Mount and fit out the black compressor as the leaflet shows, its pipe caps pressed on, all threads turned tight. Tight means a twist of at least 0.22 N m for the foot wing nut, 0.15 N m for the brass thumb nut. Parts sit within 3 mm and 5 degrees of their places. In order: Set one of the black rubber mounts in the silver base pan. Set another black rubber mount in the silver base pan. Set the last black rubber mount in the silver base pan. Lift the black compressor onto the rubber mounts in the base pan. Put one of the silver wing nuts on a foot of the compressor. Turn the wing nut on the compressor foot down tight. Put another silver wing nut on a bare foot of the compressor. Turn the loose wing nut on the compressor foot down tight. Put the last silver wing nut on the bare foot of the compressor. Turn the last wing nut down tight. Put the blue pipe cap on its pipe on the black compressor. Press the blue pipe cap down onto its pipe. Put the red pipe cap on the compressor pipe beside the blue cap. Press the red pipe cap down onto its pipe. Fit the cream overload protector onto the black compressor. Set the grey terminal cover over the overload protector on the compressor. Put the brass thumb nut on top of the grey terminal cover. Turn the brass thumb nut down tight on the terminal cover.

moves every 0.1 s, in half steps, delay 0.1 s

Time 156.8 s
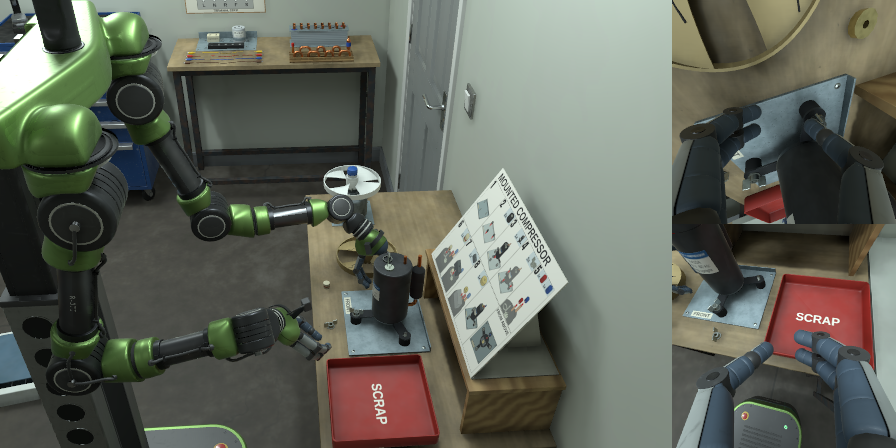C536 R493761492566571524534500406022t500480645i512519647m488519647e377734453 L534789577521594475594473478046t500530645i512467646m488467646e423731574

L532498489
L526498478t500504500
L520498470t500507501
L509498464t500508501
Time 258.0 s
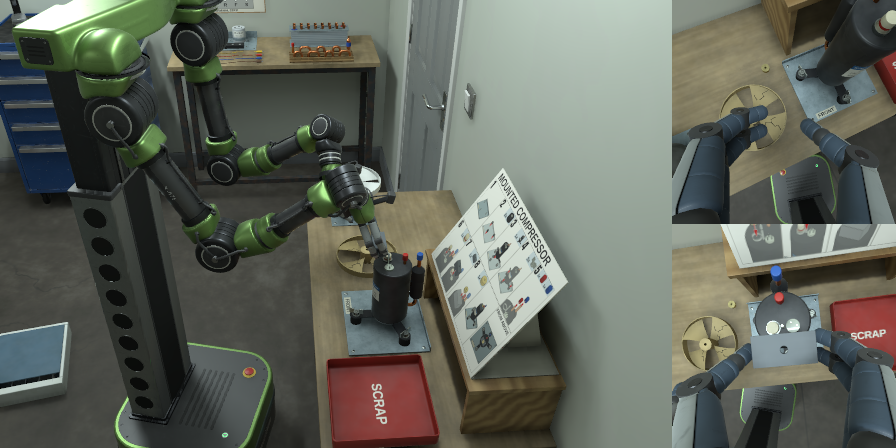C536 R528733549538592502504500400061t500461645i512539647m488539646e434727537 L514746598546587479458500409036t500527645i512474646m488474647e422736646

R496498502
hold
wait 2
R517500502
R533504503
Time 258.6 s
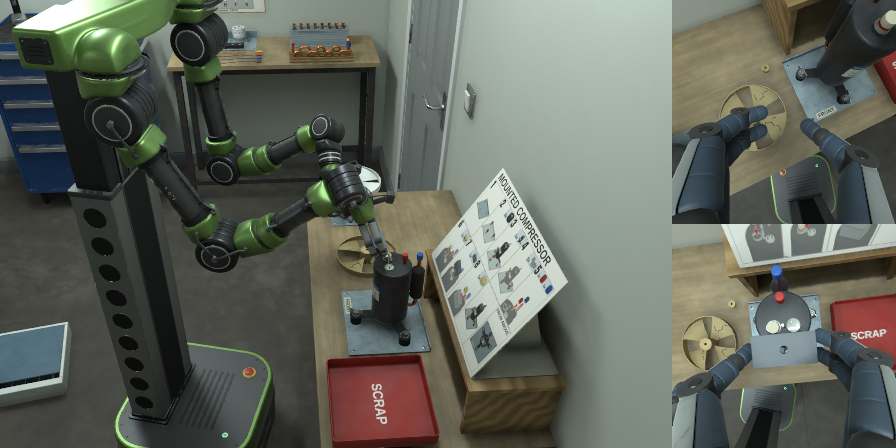C536 R528733549538592502504500400061t500461645i512539647m488539646e434727537 L514746598546587479458500409036t500527645i512474646m488474647e422736646

R540512504
R533520503499500501500
R520518502
hold
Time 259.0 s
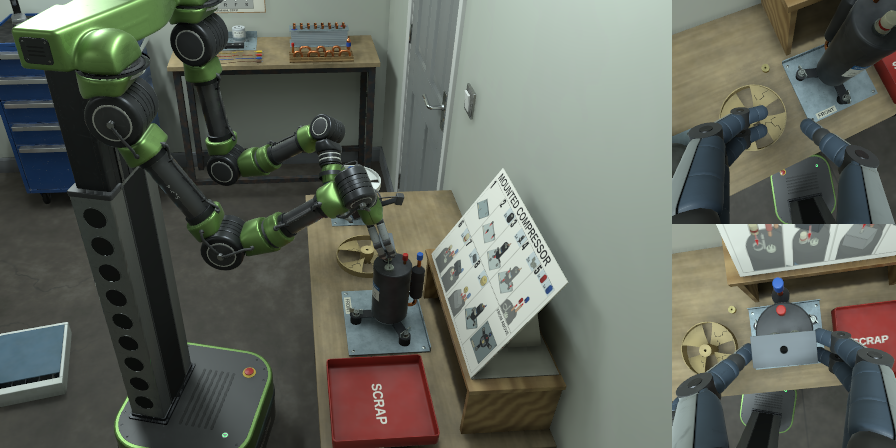C536 R534736550538593501504500400061t500461645i512539647m488539646e438725537 L515746598546587479458500409036t500527645i512474646m488474647e422736646

L497498500
hold
hold
R497498500
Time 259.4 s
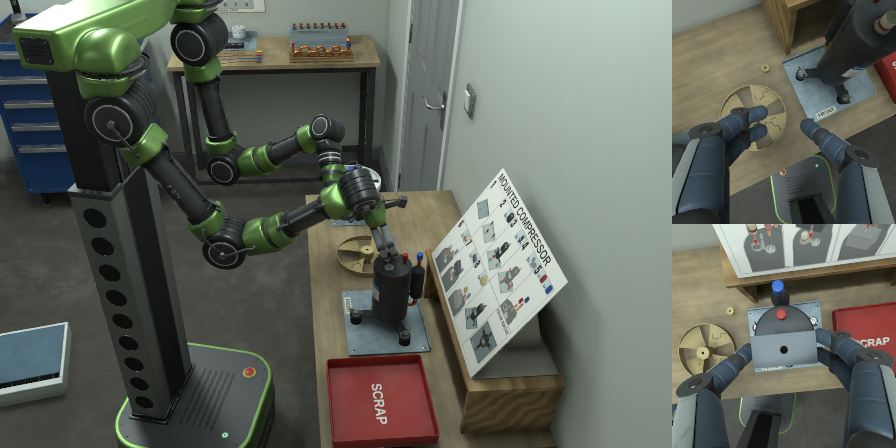C536 R535736550538593501504499400061t500461645i512539647m488539646e438725537 L514746598546587479458500409036t500527645i512474646m488474647e422736646

R497502500501500499500
R497506500
R497510500
R497514500
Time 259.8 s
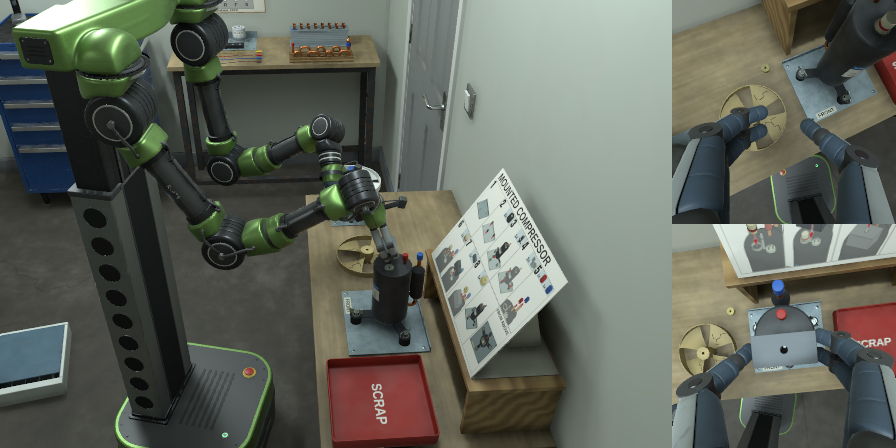C536 R535737550538592502504500400061t500461645i512539647m488539646e437725537 L514746598546587479458500409036t500527645i512474646m488474647e422736646

R497518500
R497522500
R497526500
R497526500
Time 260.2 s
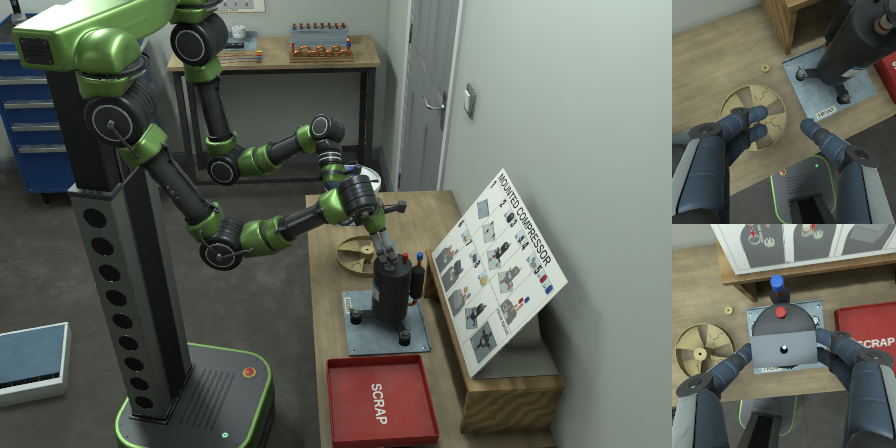C536 R535741550538592502504500400061t500461645i512539647m488539646e436726537 L514746598546587479458500409036t500527645i512474646m488474647e422736646

R497526500
R497526500
R499522501
hold
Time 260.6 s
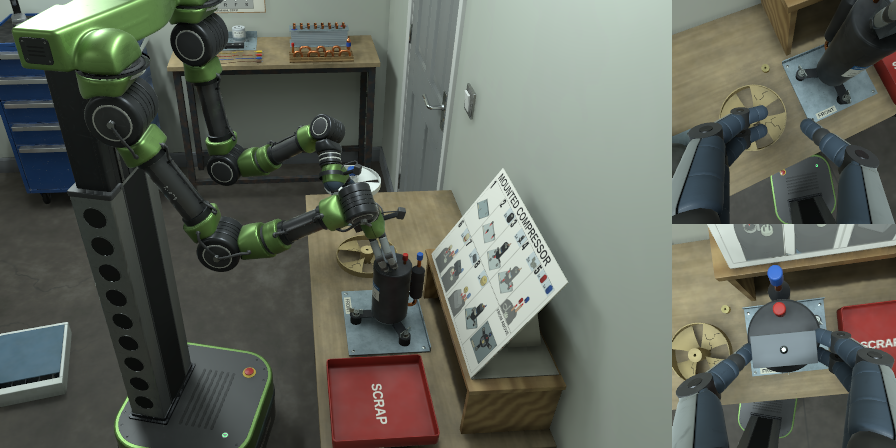C536 R534745550538592502504500400061t500461645i512539647m488539646e434727537 L514746598546587479458500409036t500527645i512474646m488474647e422736646

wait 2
Rt500506500i500495499m500495500
Rt500502500i500498500m500498500
Rt500499500i500501500m500501500
Rt500498500i500502500m500502500
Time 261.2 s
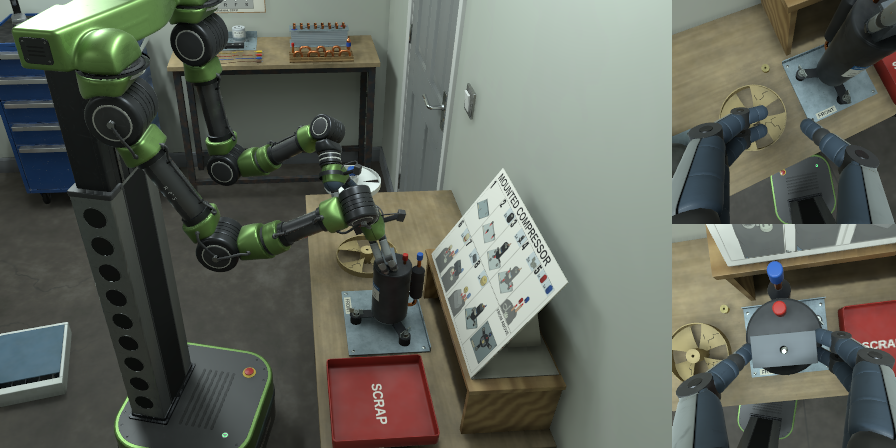C536 R535746550538592502504500400065t500458645i512541647m488541646e434727537 L514746598546587479458500409036t500527645i512474646m488474647e422736646

Rt500497500i500503500m500503500
Rt500496500i500504500m500504500
Rt500495500i500505500m500505500
hold
Ri500502500m500502500
hold
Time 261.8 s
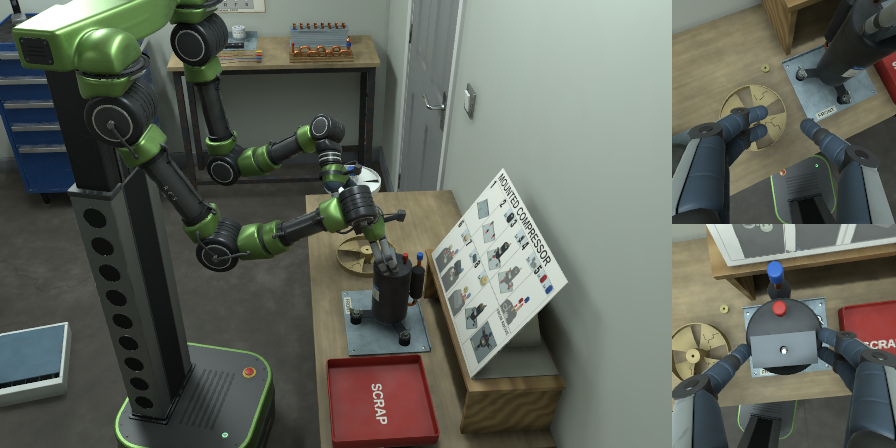C536 R535746550538592502504500400075t500453645i512546647m488546647e434727537 L514746598546587479458500409036t500527645i512474646m488474647e422736646

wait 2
R493480496501500499500 L511506500500494503500
R484462491501500496500 L525514499502488507500
R464448472501504490500 L544528497502478513500
R439450451501506482500 L557540498503472517500
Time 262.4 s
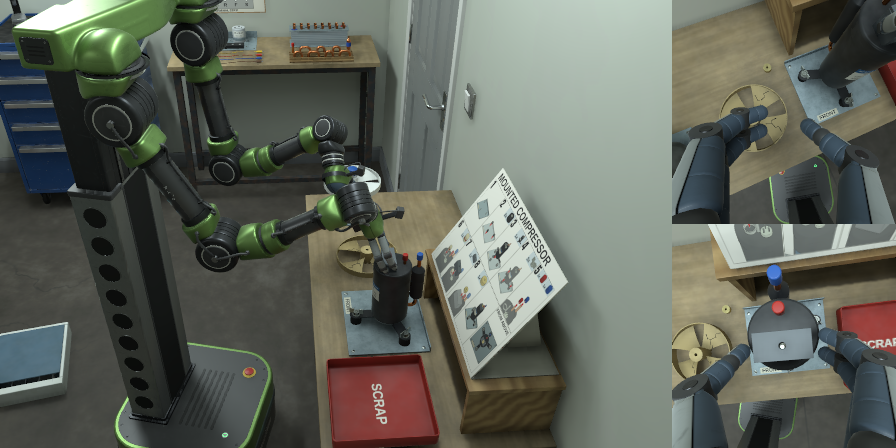C536 R533743549539592502504501400075t500453645i512546647m488546647e434727537 L517747598544588482462500408036t500527645i512474646m488474647e423736646

R415460433502510474500 L562550498504466520500
R402472420500510470500 L564556499505462521500
R395480416500512467500 L564558499504460523500
R395484416499512469500 L565560500504460523500
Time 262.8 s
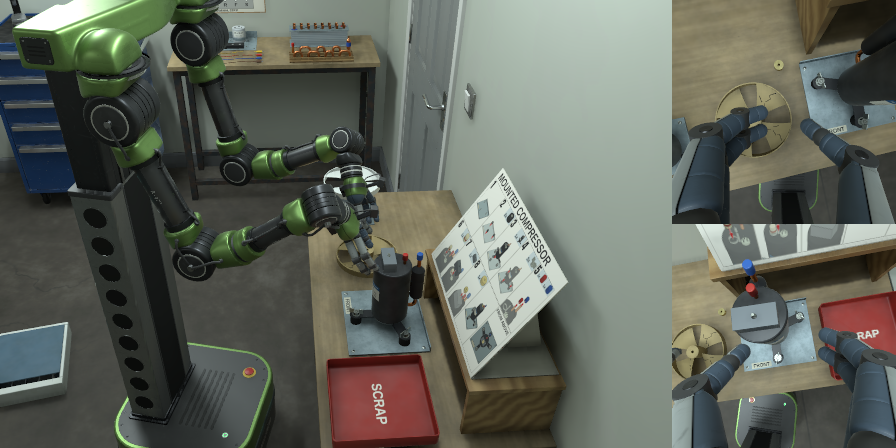C536 R518736536555584500498501400075t500453645i512546647m488546647e415734535 L529757598534594493484499401036t500527645i512474646m488474647e434734642

R399482420499512469500 L568560500502462521500
R409480427498510473500 L571562500502462521500
R428480442496508477500 L572560499501462523500
R447482460498506485500 L576560497500462524500
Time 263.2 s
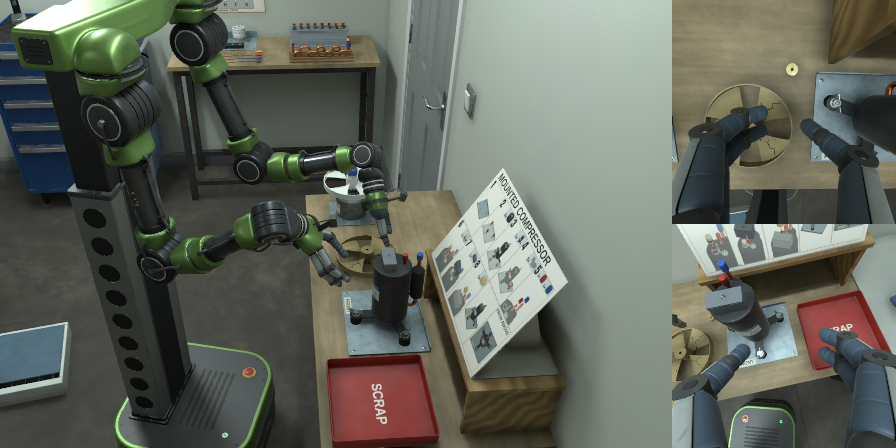C536 R502732523568573495492501400075t500453645i512546647m488546647e396737538 L541768598522598501506500400036t500527645i512474646m488474647e446730639

R471488478498504490500 L580560495498462523500
R485494489 L583562493498462523500
L583560493497462521500
L579556491496466519500
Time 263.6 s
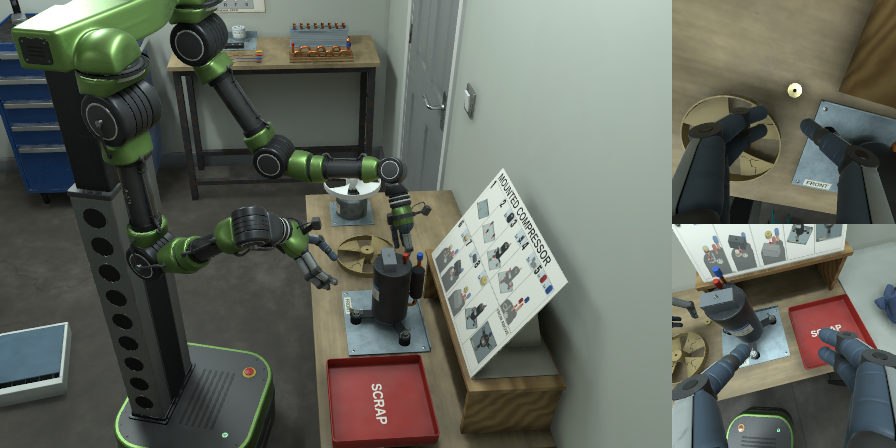C536 R499731520571570494491500400075t500453645i512546647m488546647e392737540 L554779596507600504528502404036t500527645i512474646m488474647e462721635

L561546493498472514500
L541536494498482509500
L520522496499490504500
hold
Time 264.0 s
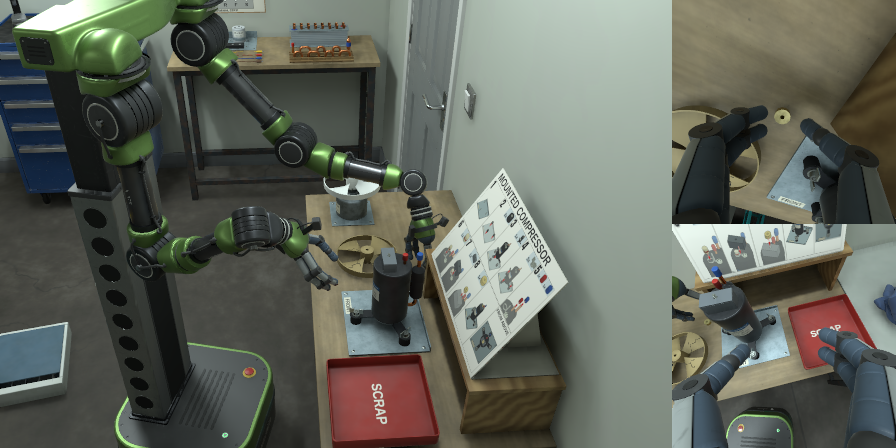C536 R499731520571571494491500400075t500453645i512546647m488546647e392737540 L563786595499600503541503409036t500527645i512474646m488474647e475710632

L500500500
hold
hold
hold
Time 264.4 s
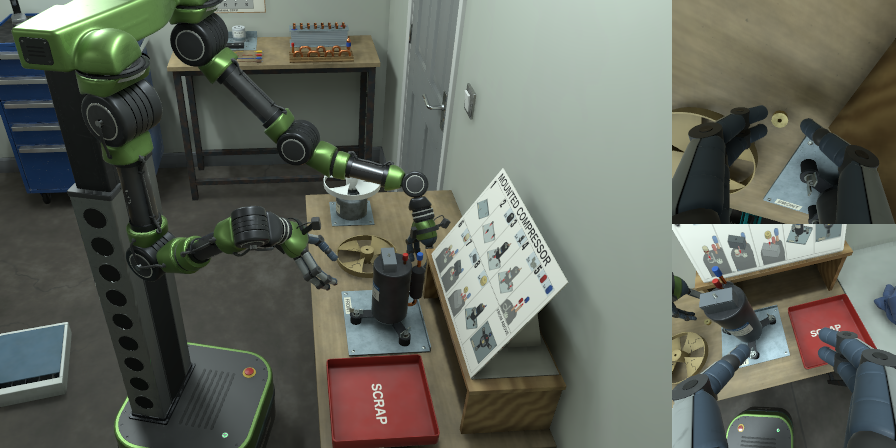C536 R499731520571571494491500400075t500453645i512546647m488546647e392737540 L564786595499600503541503409036t500527645i512474646m488474647e475710632

hold
hold
L497498503
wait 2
L490510502
L483524501
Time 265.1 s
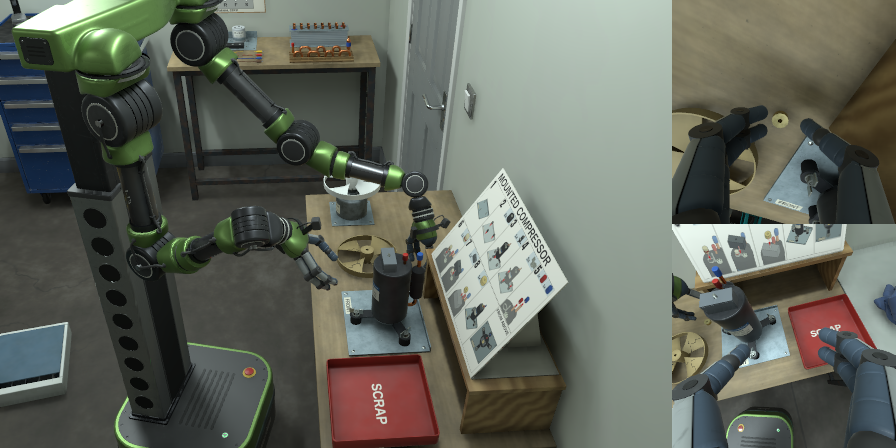C536 R499731520571571494491500400075t500453645i512546647m488546647e392737540 L563787595499600503541503409036t500527645i512474646m488474647e475710632

L476538497499498501500
L476544497
L479542497
L481536496
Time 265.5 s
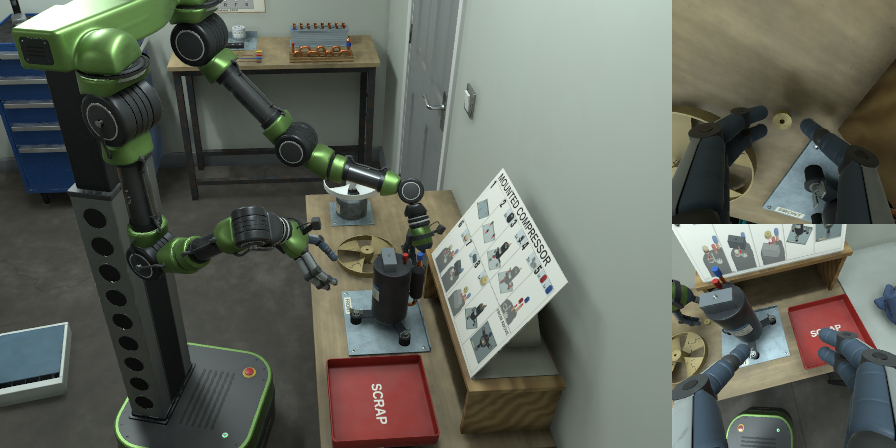C536 R499731520571571494491500400075t500453645i512546647m488546647e392737540 L560794595498600502542503409036t500527645i512474646m488474647e474711632

L489522498
L493510499
hold
Lt500496500i500504500m500504500
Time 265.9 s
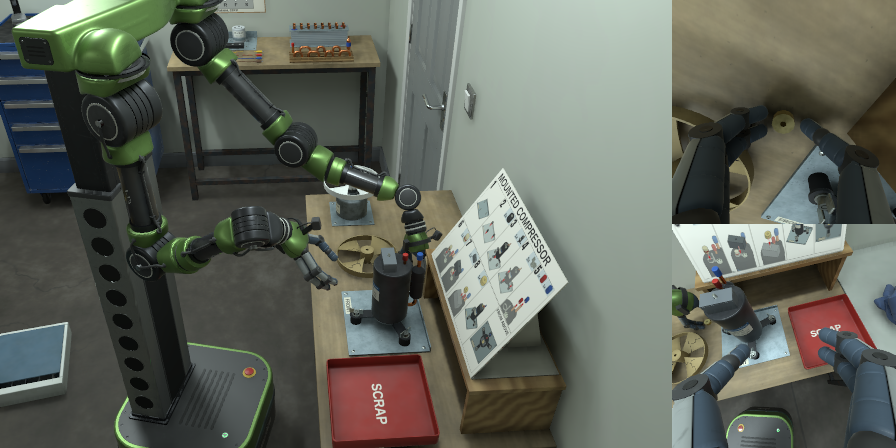C536 R499731520571571494491500400075t500453645i512546647m488546647e392737540 L559797594498600502542503409035t500527645i512474646m488474647e474711631

Lt500489500i500511500m500511500
Lt500496499i500503499m500503499
Lt500491497i500507498m500508498
Lt500486494i500511496m500512496
Lt500485495i500512497m500512497
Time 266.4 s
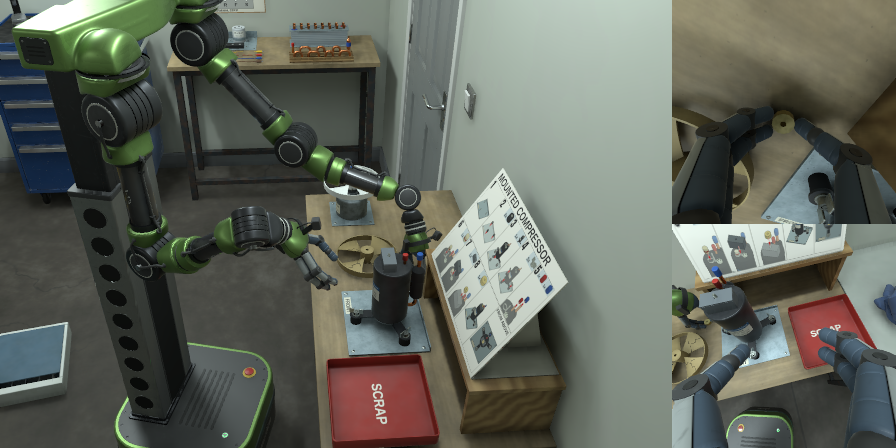C536 R499731520571571494491500400075t500453645i512546647m488546647e392737540 L559797594498600502542503409018t500517644i512482645m488483645e474711631

Lt500489496
Li500510497
L497498500i500511497m500509497
hold
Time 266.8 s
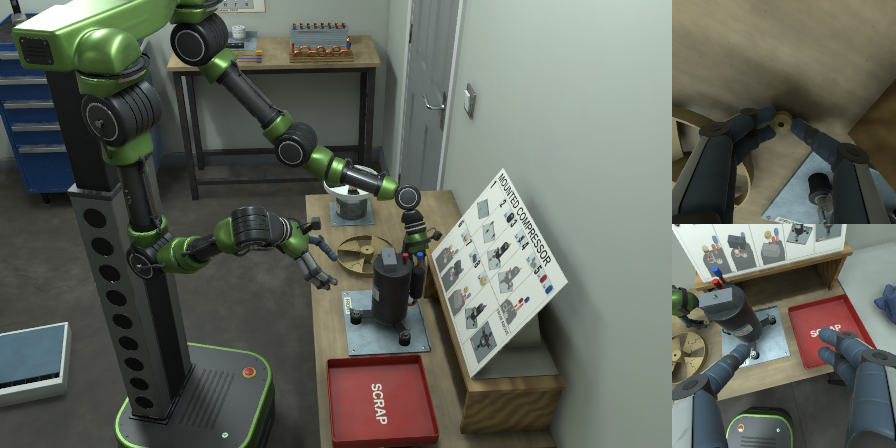C536 R499731520571571494491500400075t500453645i512546647m488546647e392737540 L559797594498600502542503409014t500515643i512483646m488485646e474711631

Li500511496
hold
hold
L494480500
L487460499
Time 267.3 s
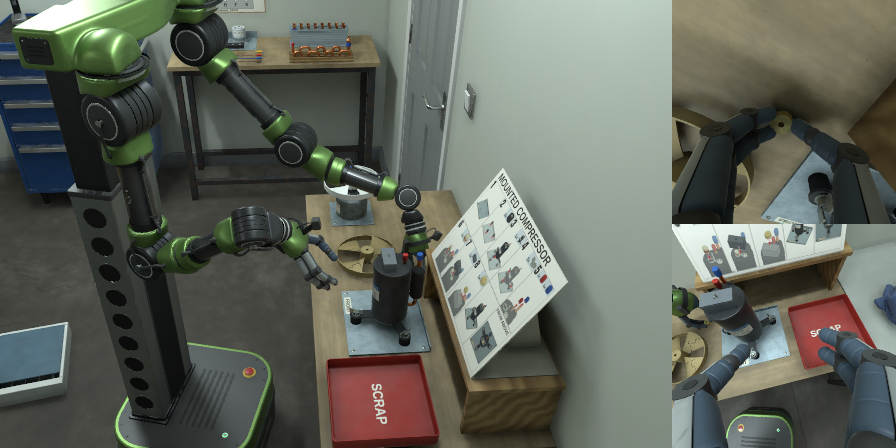C536 R499731520571571494491500400075t500453645i512546647m488546647e392737540 L559797594498600502542503409014t500515643i512484646m488485645e473712632

L469434496499498499500
L450414489499496499500
L434402483500494500500
L428396474500494500500
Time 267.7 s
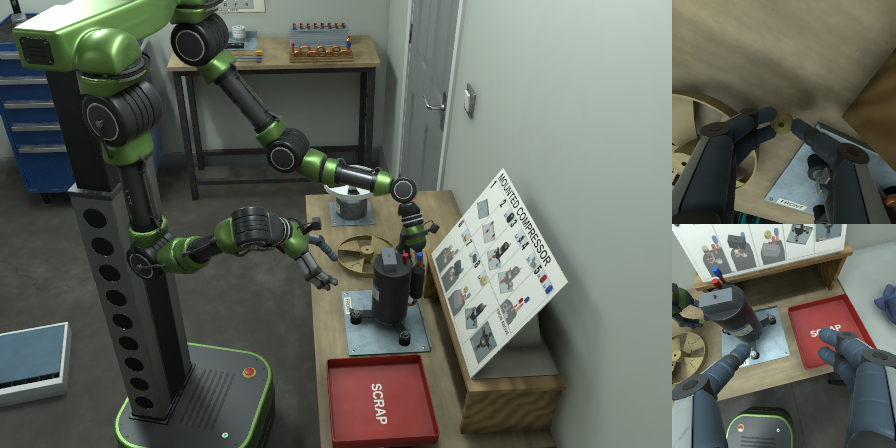C536 R499731520571571494491500400075t500453645i512546647m488546647e392737540 L554786593499600502543502410014t500515643i512484646m488485645e462721633

L425396466501494501500
L428398460501494501500
L432398453501494501500
L437398447499492501500
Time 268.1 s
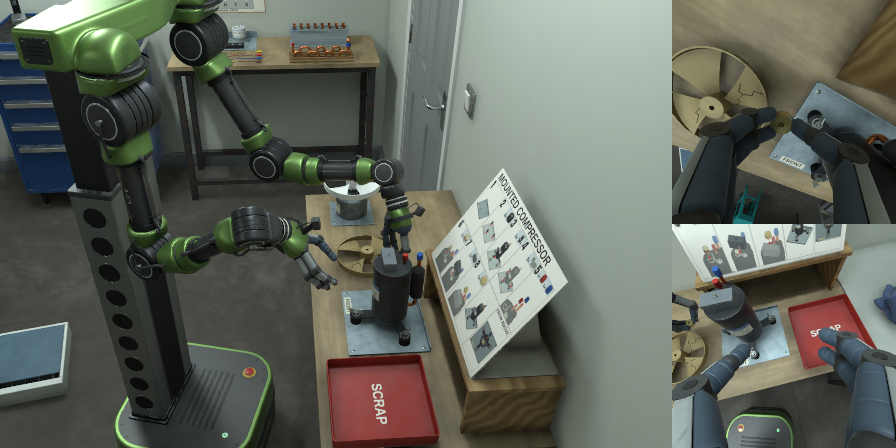C536 R499731520571571494491500400075t500453645i512546647m488546647e393737540 L542769588499600502546502411014t500515643i512484646m488485645e453726633

L442400439499492501500
L446402431499492501500
L456406421501492501500
L467408415501492501500
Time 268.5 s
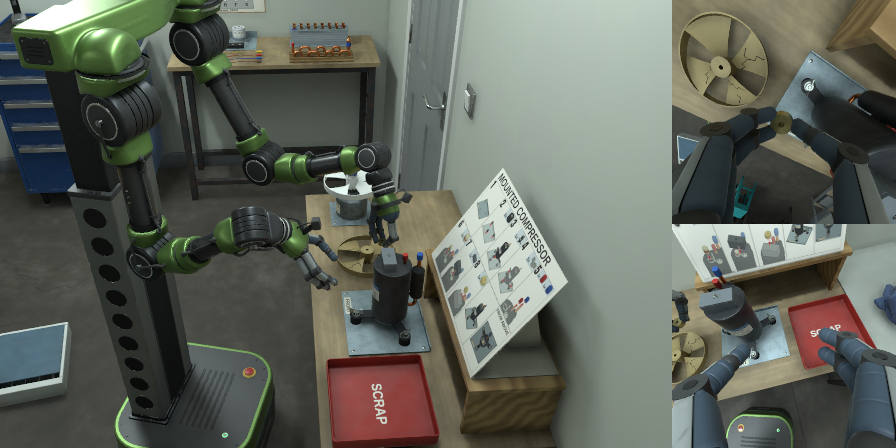C536 R499731520571571494491500400075t500453645i512546647m488546647e393737540 L532752577499600502550502414014t500515643i512484646m488485645e452725628

L482416404500492500500
L495424400499492501500
L509438396499494501500
L520452402499494501500
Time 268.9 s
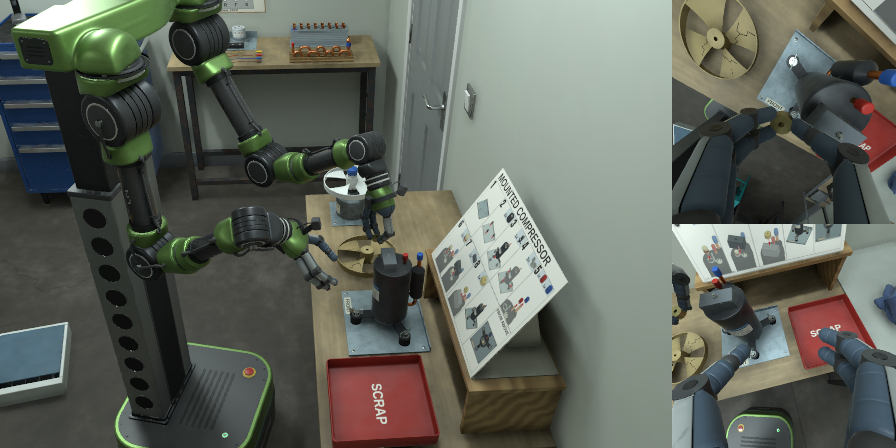C536 R499731520571571494491500400075t500453645i512546647m488546647e393737540 L529739561498600502554503416014t500515643i512484646m488485645e457719617

L525472420
L522488444500496500500
L513498471
hold
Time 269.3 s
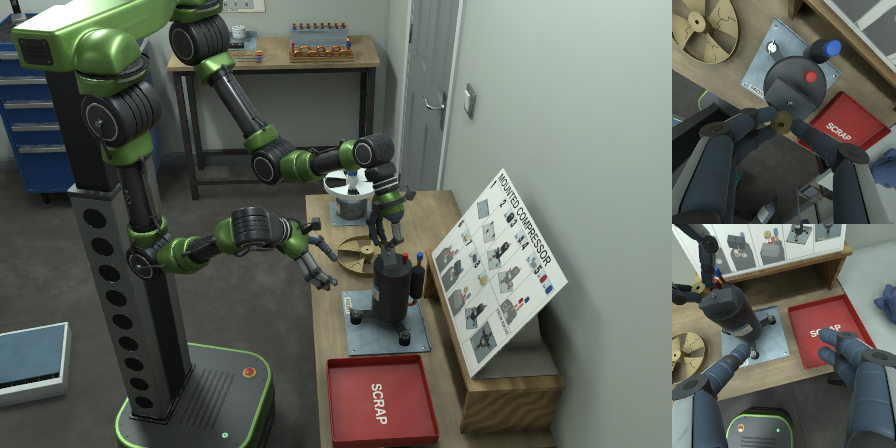C536 R499731520571571494491500400075t500453645i512546647m488546647e392737540 L533734547497600502556503417014t500515643i512484646m488485645e462712610

L500498500
L500498503499500499500
hold
hold
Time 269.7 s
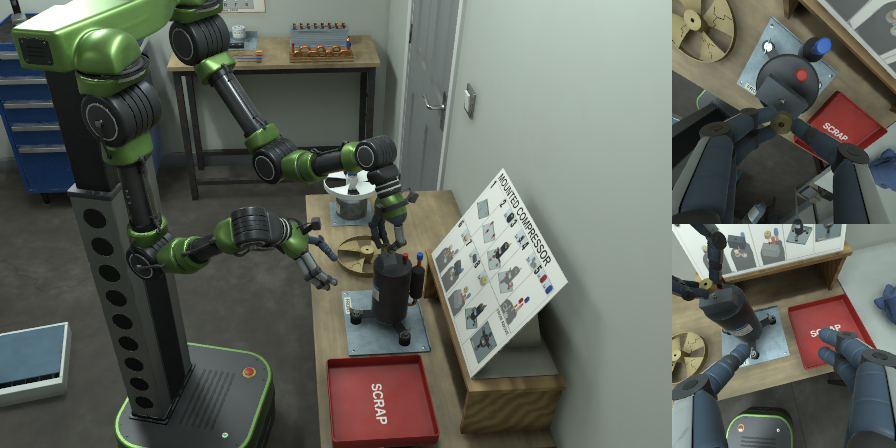C536 R499731520571571494491500400075t500453645i512546647m488546647e392737540 L534734547498600502557503418014t500515643i512484646m488485645e462712609

L505502510
L512506517
L513514518t500490497i500512495m500510496
L509518514
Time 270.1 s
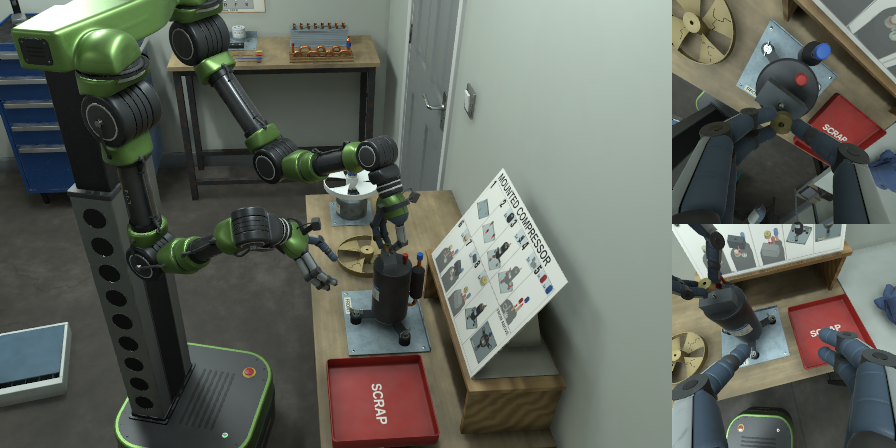C536 R499731520571571494491500400075t500453645i512546647m488546647e392737540 L535735548498600502557503418014t500515643i512484646m488485645e463712610

L502516507
hold
Li500510496m500508497
hold
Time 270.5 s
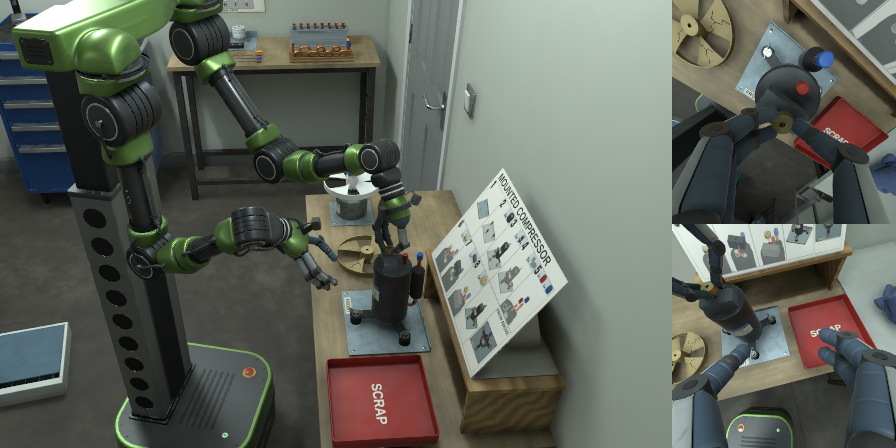C536 R499731520571571494491500400075t500453645i512546647m488546647e392737540 L536738549498600502557503418014t500516644i512485645m488486645e462712611

hold
L497502503501500499500
L496506504
L496510504
L496510504
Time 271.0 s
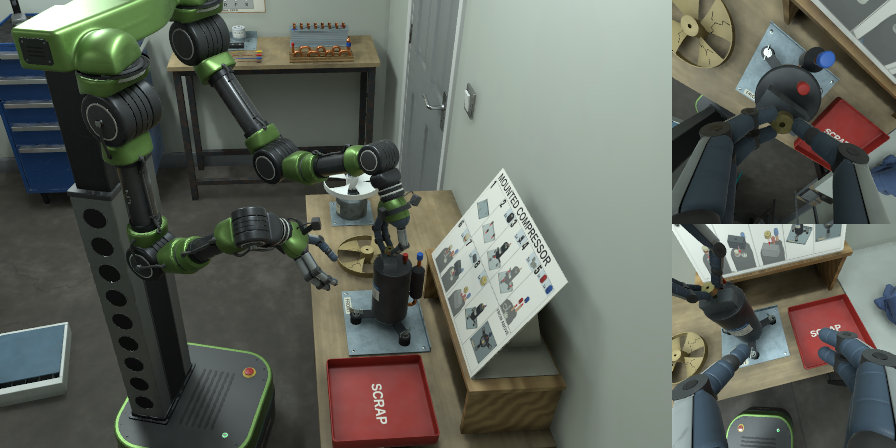C536 R499731520571571494491500400075t500453645i512546647m488546647e392737540 L536739549498600502557503418014t500516644i512485645m488486645e462713611

L497508503
hold
hold
hold
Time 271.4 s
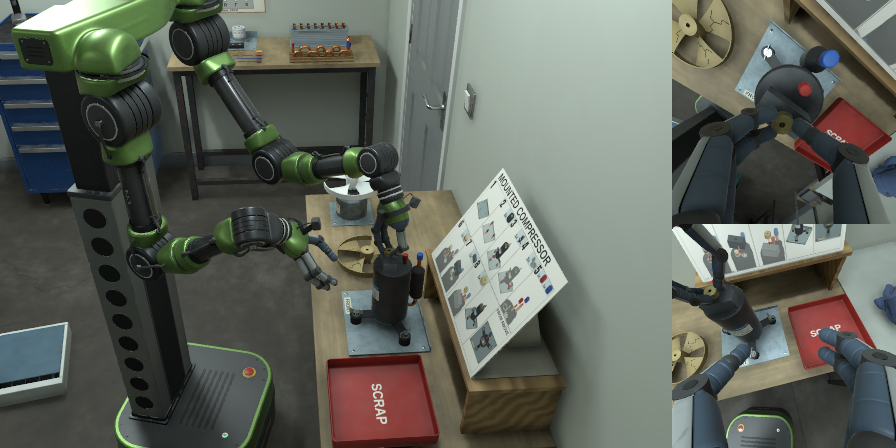C536 R499731520571571494491500400075t500453645i512546647m488546647e392737540 L535740549498600503557503418013t500516644i512485645m488486645e461713611

hold
Lt500488495
L500500503
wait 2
Lt500491497i500508498m500506498
Lt500497499i500503499m500502499
L499500504t500501500i500499500m500499500
Lt500502500i500498500m500498500
L499500504t500503500i500497500m500497500
Lt500504500i500496500m500496500
Lt500512501i500489501m500486501
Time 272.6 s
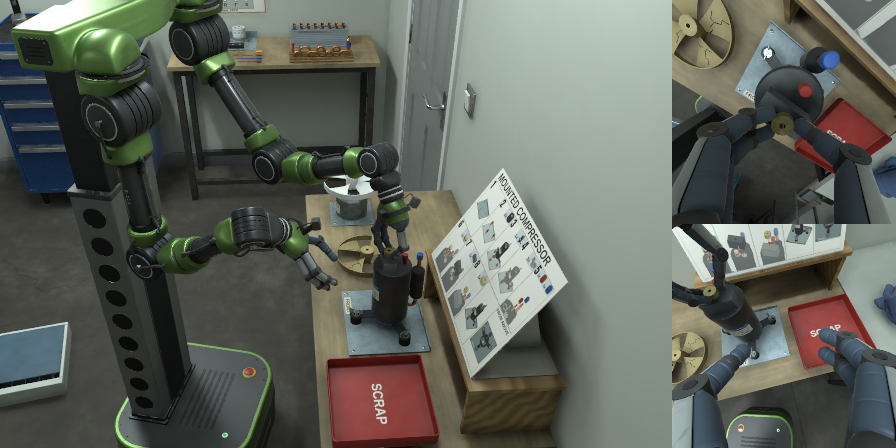C536 R499731520571571494491500400075t500453645i512546647m488546647e393737540 L536740549498600503557503418021t500520644i512481645m488482645e461713612

Lt500511501i500489501m500487501
R497498503 Lt500509501
hold
L497498503i500498500
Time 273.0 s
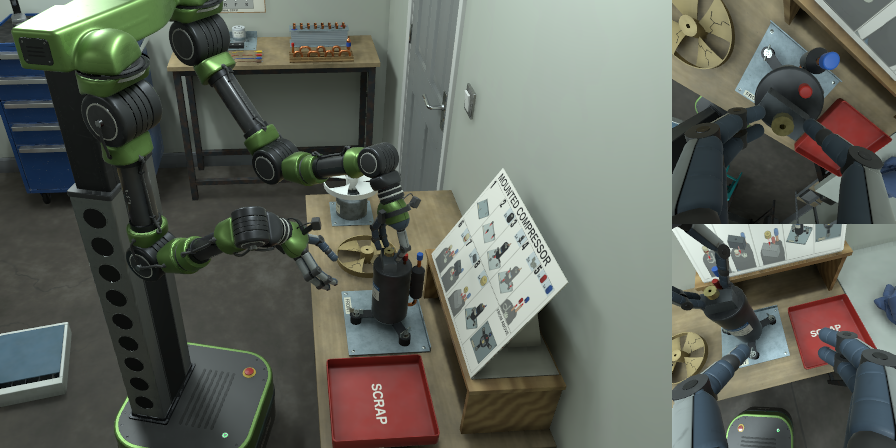C536 R499731520571571494491500400075t500453645i512546647m488546647e392737540 L536740549498600503557503418044t500531645i512471646m488470646e461713612

L491496513
L482494522i500499500
L474496519499500499500
L469498510497500497500
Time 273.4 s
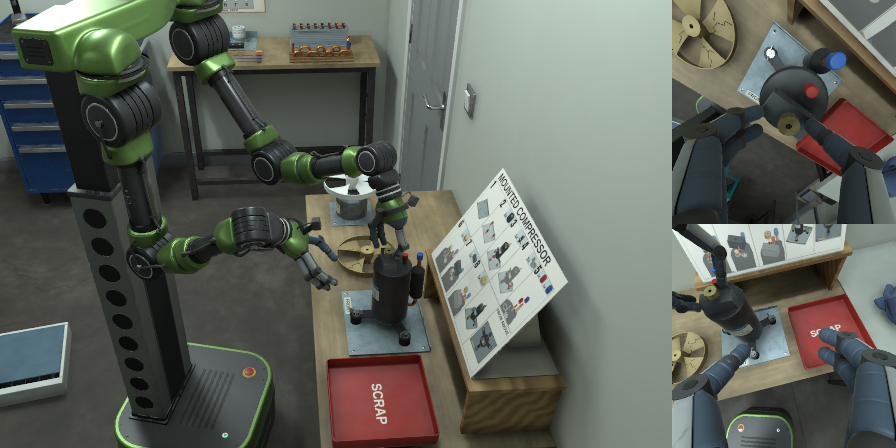C536 R499731520571571494491500400075t500453645i512546647m488546647e392737540 L534739552499600502557503418045t500532645i512470646m488469646e460715613

L461500507496500496500
L455500516
L459500533
L475500548t500496499
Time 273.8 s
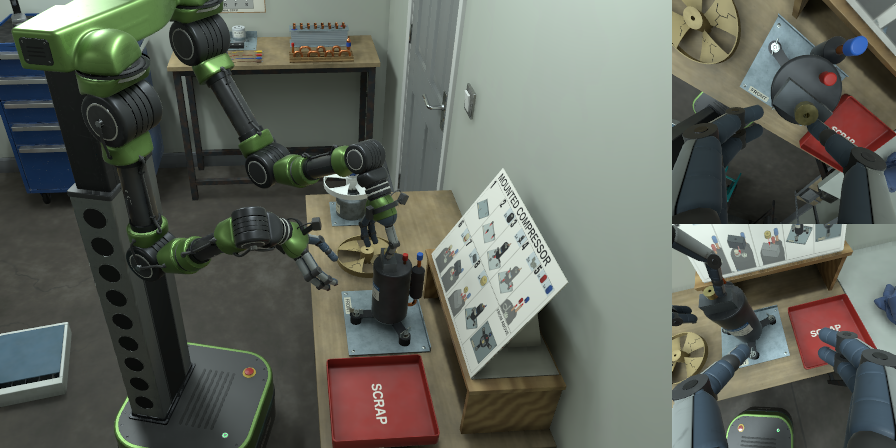C536 R499731520571571494491500400075t500453645i512546647m488546647e392737540 L527740553501600500557500418049t500535646i512470646m488469646e454720616

L502498554
L529498548t500495499
L549498529t500497500
L555500502t500500501
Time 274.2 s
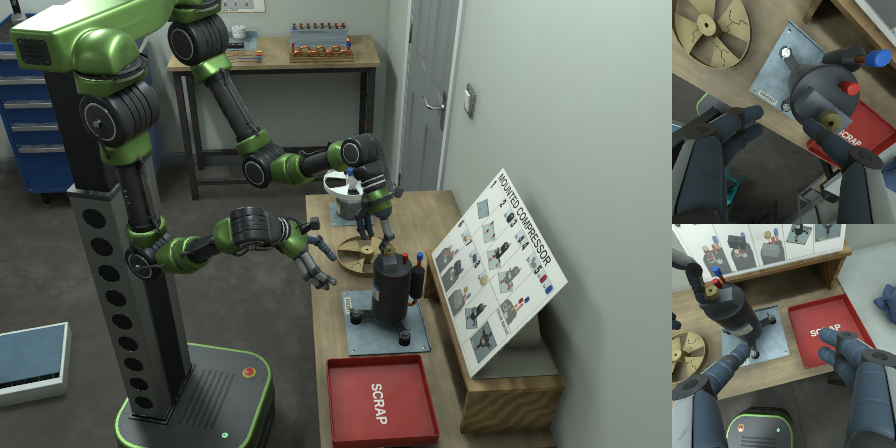C536 R499731520571570494491500400075t500453645i512546647m488546647e393737540 L529740561500600500556500417041t500528644i512470646m488469646e455721619

L543500474t500502501
L521498457t500504501
L492498449t500506501
L467498456t500507501
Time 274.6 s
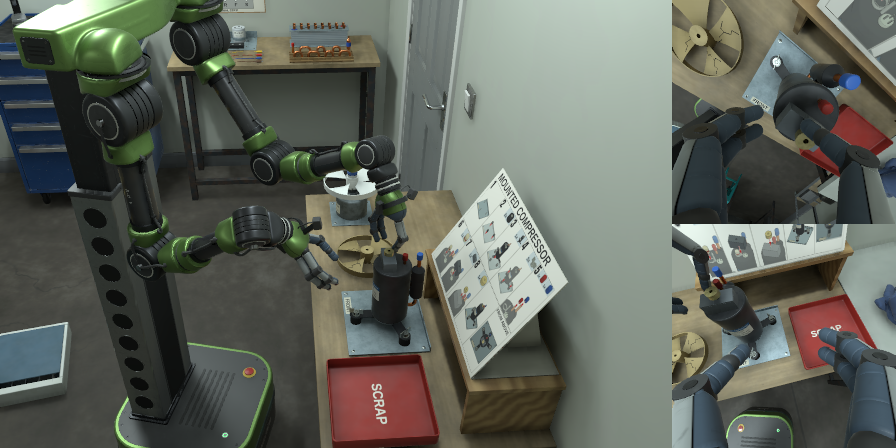C536 R499731520570571494491500400075t500453645i512546647m488546647e393737540 L536740557500600501557500418041t500528645i512470646m488469646e459717617

L447498475
L442498501
L454498529
L475500548t500497499
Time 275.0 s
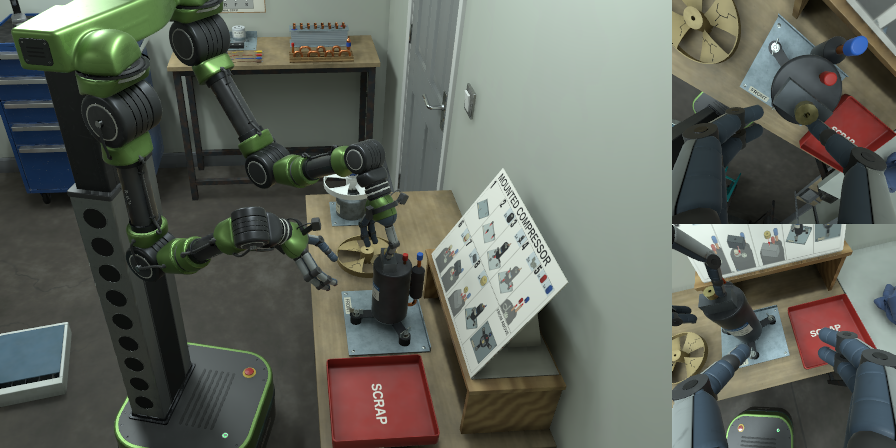C536 R499731520571571494491500400075t500453645i512546647m488546647e392737540 L527740553501600500557500418049t500535646i512470646m488469646e454720616

L506500552
L529500546500500500500t500496499
L551498528
L555500502t500501501
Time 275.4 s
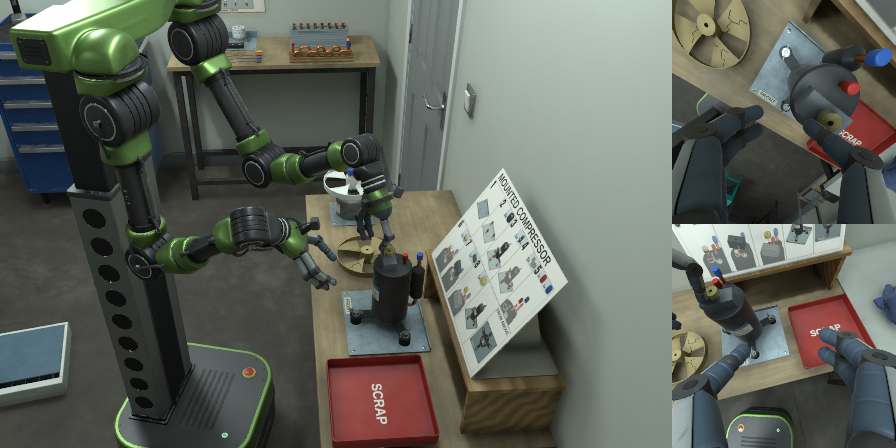C536 R499731520571570494491500400075t500453645i512546647m488546647e393737540 L529740561501600500556500417042t500529644i512470646m488469646e455721619

L543500474t500503501
L522500455t500505501
L492498449t500506501
L469496455t500507501
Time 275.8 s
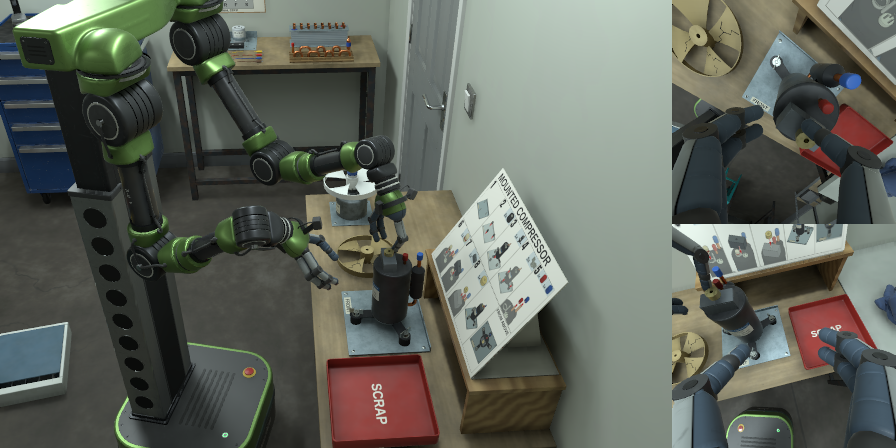C536 R499731521570571494491500400075t500453645i512546647m488546647e393737540 L536740556501600500557500418044t500531645i512470646m488469646e459717616

L448498474t500504501
L445498501
L456498530
L476498546t500497500
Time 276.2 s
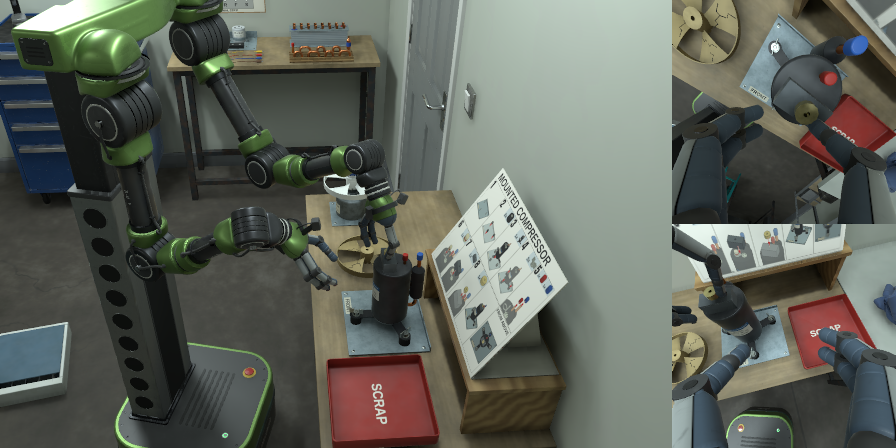C536 R499731520571570494491500400075t500453645i512546647m488546647e392737540 L527740553501600500557500418049t500536646i512470646m488469646e454720616

L506498552t500497500
L529500546t500495499
L552500529
L558498505
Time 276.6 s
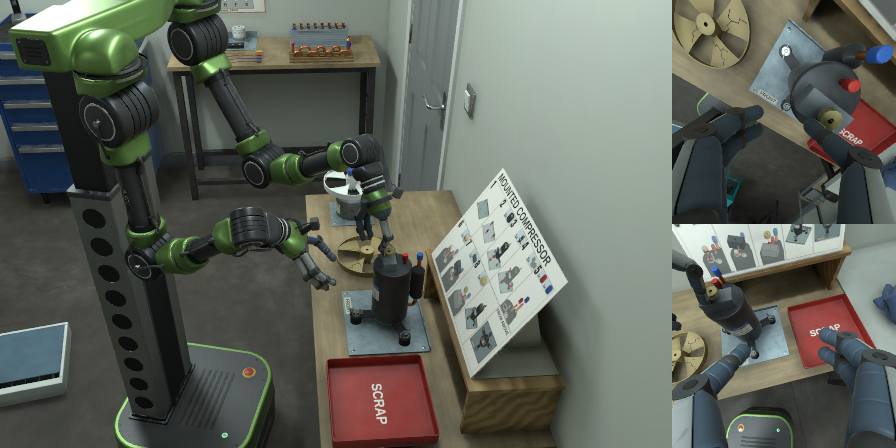C536 R498731520571570494491500400075t500453645i512546647m488546647e393737540 L529740560500600500556500417042t500529645i512470646m488469646e455721619

L544498476
L524498457t500505501
L494498448
L469498455t500506501
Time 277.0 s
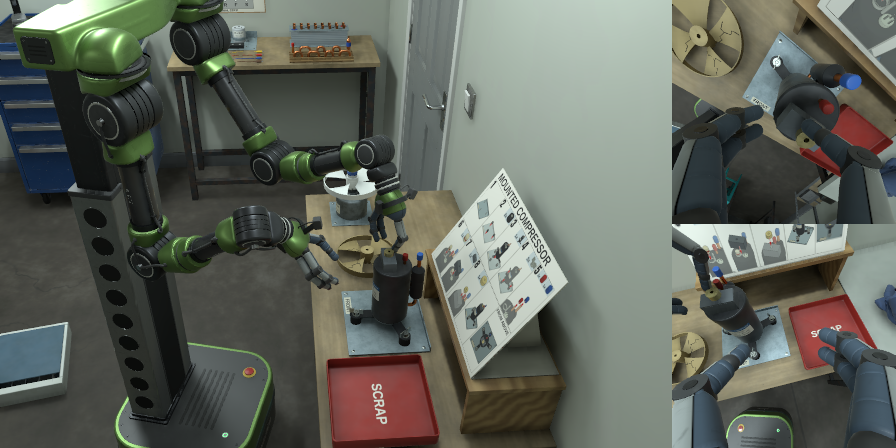C536 R499731521570571494491500400075t500453645i512546647m488546647e393737540 L535740556500600500557500418044t500531645i512470646m488469646e459717616

L448498474t500504501
L445498501
L457498529t500498500
L476498546t500497499
